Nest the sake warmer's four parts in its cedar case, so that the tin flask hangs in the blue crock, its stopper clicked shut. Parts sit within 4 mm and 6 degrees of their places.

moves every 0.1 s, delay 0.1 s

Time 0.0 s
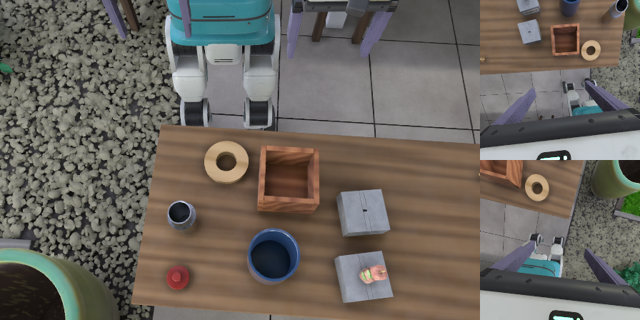C568 R456663392500600500400500499128e382596406 L542646366500600500400500499128e596591418

hold
B503500494
B511500480
B521499462
L498501497 B529499448
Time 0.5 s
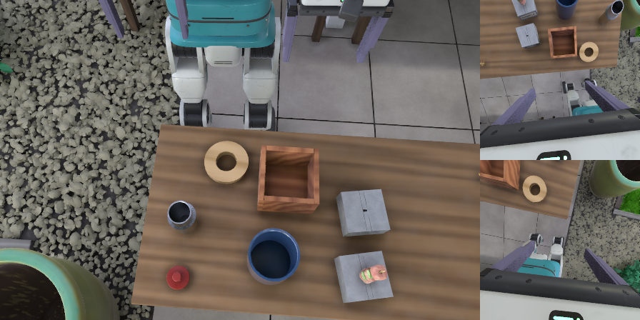C568 R452662390500600500400500505128e379596408 L537645359500600499400500505128e593591407

R498501498 B532498442
R499500500 B531498444
B526499454
B517500469
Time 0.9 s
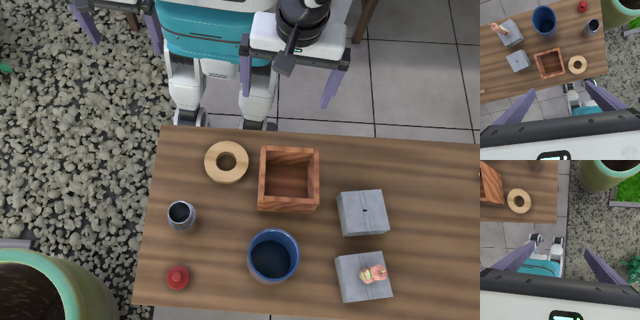C568 R438663382500600500403500523128e370596413 L516646336500600500403500522128e581591376

L502500501 B507500487
hold
L502499502
hold
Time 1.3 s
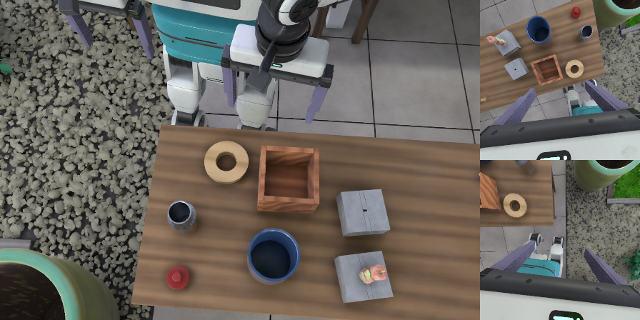C568 R437662382500600500403500524128e369596414 L515646336500600500403500523128e579591372

hold
R500500499
hold
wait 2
R489500497 L500507492
